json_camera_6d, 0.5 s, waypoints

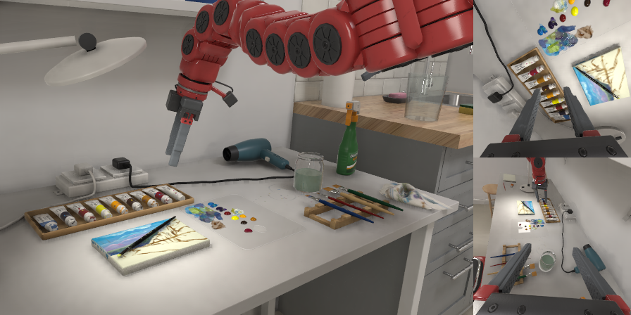R 302 -218 1076, -83 56 -6, -34 -40 85, 80. L -137 -6 906, -32 88 34, 26 43 -87, 44. Camera 388, 5 -96 -27
{"right": {"position": [0.302, -0.218, 1.076], "rotation": [-0.454, -0.725, -0.518, -0.336, -0.400, 0.853], "gripper": 0.080}, "left": {"position": [-0.137, -0.006, 0.906], "rotation": [0.909, 0.192, 0.370, 0.262, 0.427, -0.865], "gripper": 0.044}}

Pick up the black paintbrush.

{"right": {"position": [0.302, -0.218, 1.076], "rotation": [-0.454, -0.724, -0.519, -0.337, -0.400, 0.853], "gripper": 0.080}, "left": {"position": [-0.145, 0.094, 0.830], "rotation": [0.596, 0.108, 0.796, 0.747, 0.289, -0.599], "gripper": 0.036}}
